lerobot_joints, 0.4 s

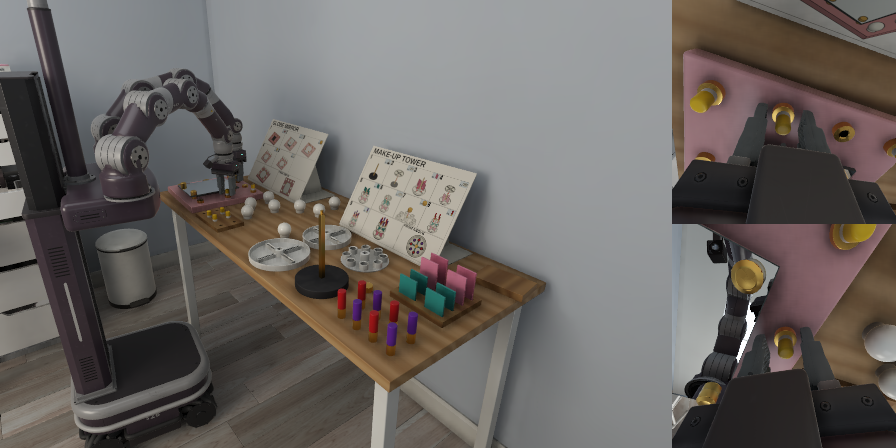R joints -43 47 22 66 0 45 0, 423 148 49, 0 0 -100, 68 -74 0, 36. L joints 15 44 22 74 1 40 -1, 516 314 49, 0 -1 -100, 26 -97 1, 36. Torso joints 627. Base. Camera -4 -1439 600, 46 79 -40, 87 -50 1
{"right_j1.pos": -42.9, "right_j2.pos": 47.4, "right_j3.pos": 21.9, "right_j4.pos": 66.0, "right_j5.pos": 0.1, "right_j6.pos": 44.6, "right_j7.pos": 0.2, "right_grip.pos": 39, "left_j1.pos": 15.5, "left_j2.pos": 44.1, "left_j3.pos": 21.8, "left_j4.pos": 73.6, "left_j5.pos": 0.7, "left_j6.pos": 40.4, "left_j7.pos": -1.2, "left_grip.pos": 39, "t1.pos": 627.4, "forward.pos": 0.0, "left.pos": 0.0, "turn_left.pos": 0.0}

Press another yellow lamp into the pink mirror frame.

{"right_j1.pos": -41.4, "right_j2.pos": 39.6, "right_j3.pos": 21.9, "right_j4.pos": 71.0, "right_j5.pos": 0.1, "right_j6.pos": 47.5, "right_j7.pos": 0.4, "right_grip.pos": 39, "left_j1.pos": 13.5, "left_j2.pos": 35.9, "left_j3.pos": 21.7, "left_j4.pos": 79.1, "left_j5.pos": 0.4, "left_j6.pos": 43.2, "left_j7.pos": -1.9, "left_grip.pos": 39, "t1.pos": 627.6, "forward.pos": -0.1, "left.pos": 0.1, "turn_left.pos": 0.0}
